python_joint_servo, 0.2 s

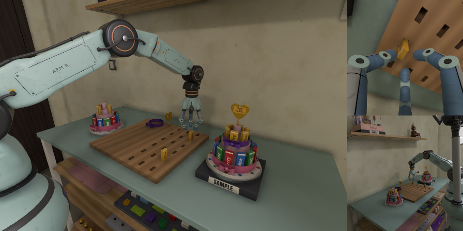R joints 18 54 59 2 63 -106, 619 -201 949, -1 0 -100, 4 100 0, 33, tips 0 -24 147, 21 12 147, -21 12 146. Torso joints 311. Base. Camera -73 -555 1286, 79 51 -34, 55 -84 0
arm.servo_j([0.310, 0.935, 1.026, 0.028, 1.105, -1.848])
arm.gripper.move(0.033)
arm.move_thumb(0.000, -0.024, 0.147)
arm.move_index(0.021, 0.012, 0.147)
arm.move_middle(-0.021, 0.012, 0.146)
torso.move(0.311)
base.move(0.000, 0.000, 0.000)

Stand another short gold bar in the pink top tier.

arm.servo_j([0.309, 0.959, 1.035, 0.029, 1.071, -1.849])
arm.gripper.move(0.027)
arm.move_thumb(0.000, -0.021, 0.145)
arm.move_index(0.016, 0.010, 0.145)
arm.move_middle(-0.017, 0.010, 0.145)
